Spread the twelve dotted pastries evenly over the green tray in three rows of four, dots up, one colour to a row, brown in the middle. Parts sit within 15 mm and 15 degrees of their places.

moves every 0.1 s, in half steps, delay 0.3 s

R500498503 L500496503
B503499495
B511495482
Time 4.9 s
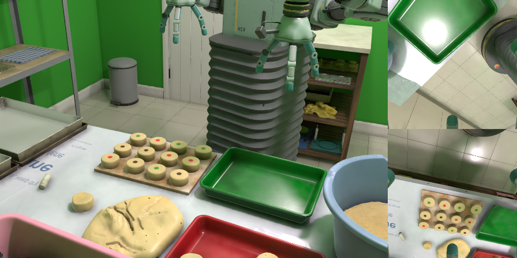C526 R488575584500600500577500437142t500418647i571541647m429541647e450531642 L558580500500600500423500563142t500582647i571459647m429459647e618539533

B522489464
L489500503 B531484448
B538480436
B541478430
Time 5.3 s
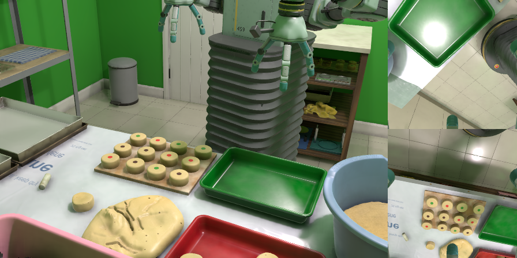C526 R485574586499600500575500434142t500418647i571541647m429541647e448531643 L552580499499600500425499566142t500582647i571459647m429459647e614539531

B541478430
B537480437
B530484448
B521489464
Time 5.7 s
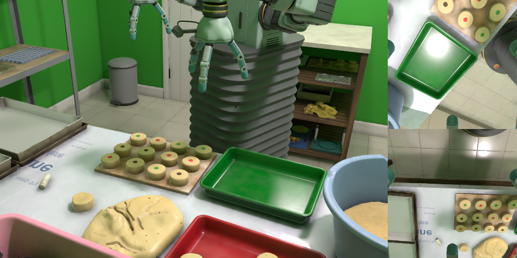C526 R449576597501600500560500420142t500418647i571541647m429541647e427531663 L497581499501600500440500580142t500582647i571459647m429459647e564539518

B510495482
hold
hold
hold
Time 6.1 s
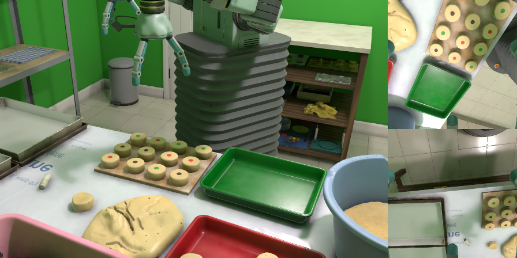C526 R434575608501600500551500414142t500418647i571541647m429541647e419531673 L472580505500600500448500586142t500582647i571459647m429459647e542539515

hold
R492502503 L492500503
hold
hold
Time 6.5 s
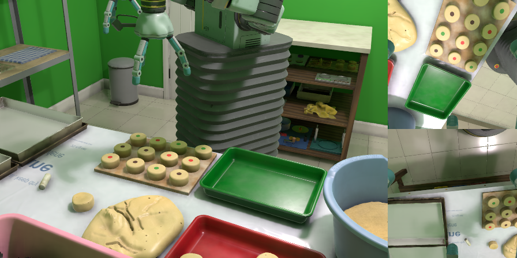C526 R436574607500600500551500414142t500418647i571541647m429541647e419531674 L473580504500600500448500586142t500582647i571459647m429459647e540539515

hold
hold
hold
hold
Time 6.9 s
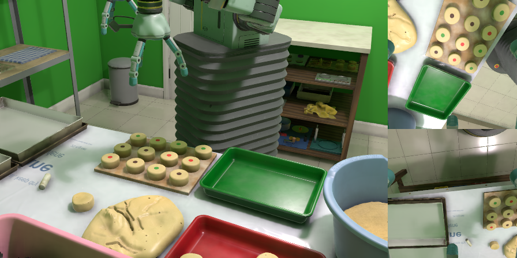C526 R435575607500600500551500414142t500418647i571541647m429541647e419531674 L472580504500600500449500586142t500582647i571459647m429459647e540539515

L483500509t500497500i497502500m503502500
L468506510500498500500t500488500i490506500m510506500
L453516513500496500500t500488500i490506500m510506500
L449524515t500490500i491505500m509505500
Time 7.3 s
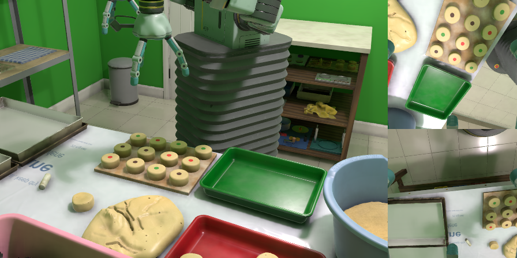C526 R435575607500600500551500414142t500418647i571541647m429541647e419531674 L472580504500600500448500586142t500581647i570460647m430460647e539539515

L451534513500496500500t500494500i490505500m510505500
L453538513t500495500i490505500m510505500
L458542512499496501500t500495500i491506500m509506500
L459544513t500494500i491506500m509506500
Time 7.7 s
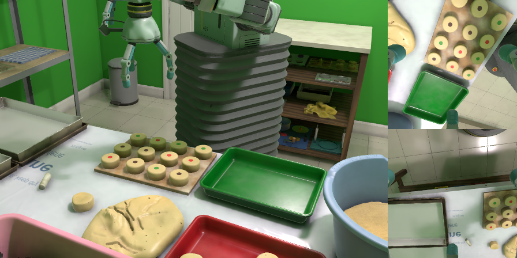C526 R435575607500600500551500414142t500418647i571541647m429541647e419531674 L463585506500600501447500585117t500567647i557467647m443467647e531541517

L462548513499496501500t500493500i490506500m510506500
L465550510t500492500i490505500m510505500
L468552510500496500500t500491500i490506500m510506500
L468550510t500491500i491505500m509505500
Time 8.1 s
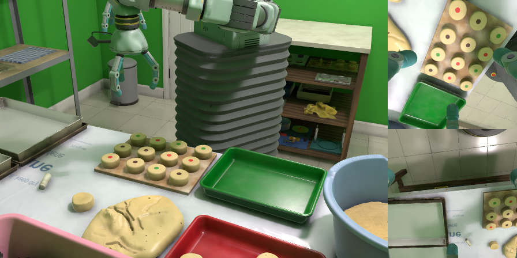C526 R435575607500600500551500414142t500418647i571541647m429541647e419531674 L455593508500600500445500584093t500560647i545474647m455474647e524546518

L469552512499496501500t500492500i495503500m504503500
L470554510t500489500i497502500m503502500
L473556510499496501500t500498499i496503499m505503499
L475554509t500490498i485509496m516509496
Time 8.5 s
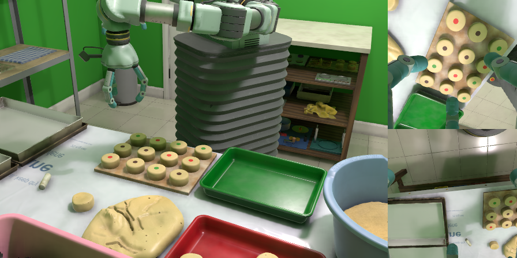C526 R435575607500600500551500414142t500418647i571541647m429541647e419531674 L450602509500600501443500582072t500550647i535480647m465480647e520550519

L476554507500496500500t500498500i499501500m501501500
L477556509t500489499i492504498m507504498
L479558507500496500500t500499501i507495502m492495502
L480558509i506496501m494496501
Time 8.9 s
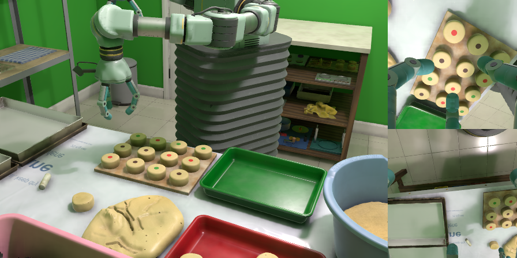C526 R435575607500600500551500414142t500418647i571541647m429541647e419531674 L444612510500600500442500581051t500540646i526485645m474485645e515556521

L482558507499496501500
L483558506
L486560506499496501500
L489558506e473548519
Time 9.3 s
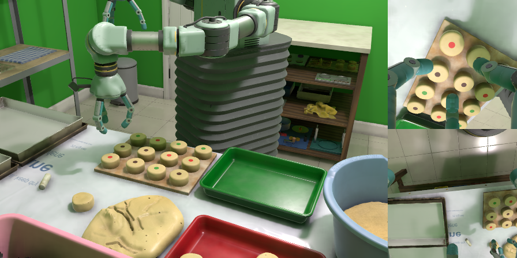C526 R435575607500600500551500414142t500418647i571541647m429541647e419531674 L440623511500600501440500580057t500538647i531482647m468482647e511563523

L492556506500496500500
L496552504
L500534503
hold
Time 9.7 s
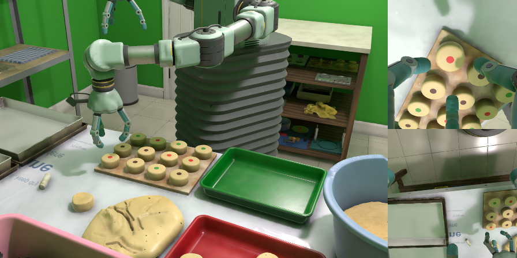C526 R435575607500600500551500414142t500418647i571541647m429541647e419531674 L437634511500600500439500579060t500538647i533481647m467481647e507570525

hold
hold
hold
hold
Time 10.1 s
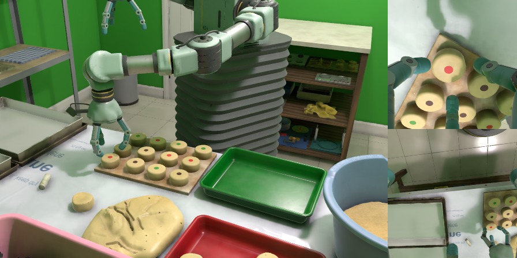C526 R435575607500600500551500414142t500418647i571541647m429541647e419531674 L437640511500600500438500578060t500538647i533481647m467481647e506575527

L501496504
L503494506
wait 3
L506520497
L508542491
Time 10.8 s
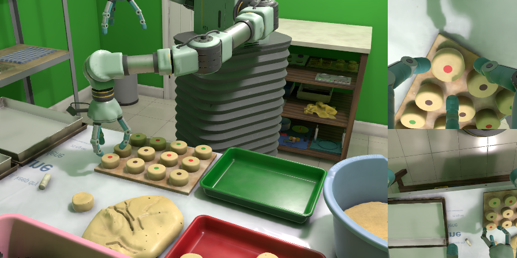C526 R435575607500600500551500414142t500418647i571541647m429541647e419531674 L437640512500600500438500578060t500538647i533481647m467481647e506574526

L510554493
L506542497t500495500i497502500m503502500
L503524503t500488500i490506500m510506500
L501510504t500497500i498501500m502501500
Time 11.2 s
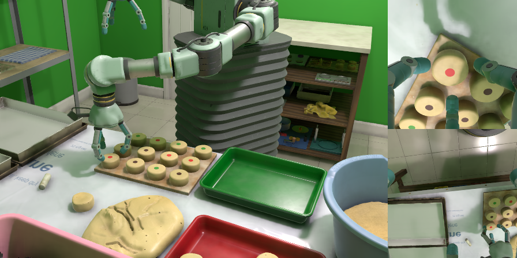C526 R435575607500600500551500414142t500418647i571541647m429541647e419531674 L438646510500600500438500578060t500538647i533481647m467481647e506578527

Lt500496498i494504498m506503498
Lt500495497i492505497m508505497
Lt500494498
L503494503t500494499
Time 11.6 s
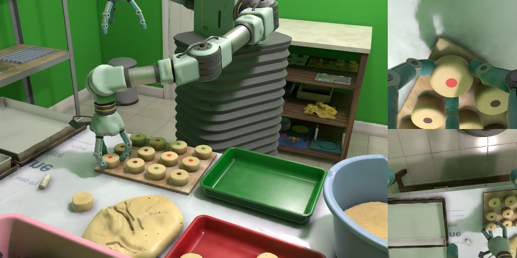C526 R435575607500600500551500414142t500418647i571541647m429541647e419531674 L438649510500600500438500578049t500531647i528483646m472484646e506580527

L503476503
L507454501
L527438498500498500500m507504498
L555436495500496500500
L589454489
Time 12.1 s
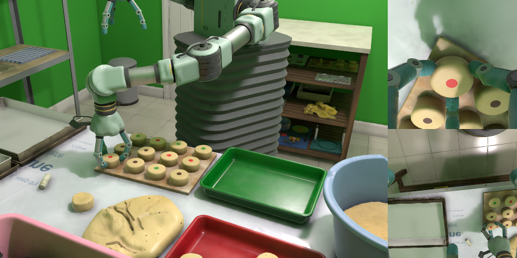C526 R435575607500600500551500414142t500418647i571541647m429541647e419531674 L438649510500600500438500578045t500530646i527485646m473485646e506580527

L612472486500496500500
L624488485500496500500
L627494485500494500500
L627496485
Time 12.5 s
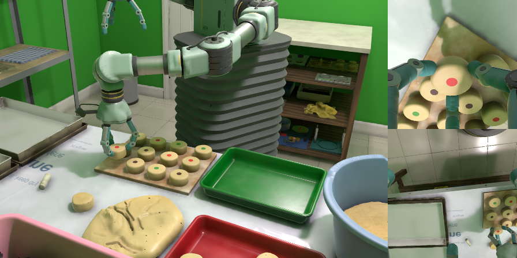C526 R435575607500600500551500414142t500418647i571541647m429541647e419531674 L448638509500600500436500577044t500529646i526485646m474485646e521573518

L627496485501496499500
L624496485501496499500
L624496485501496499500
L626498486501496499500
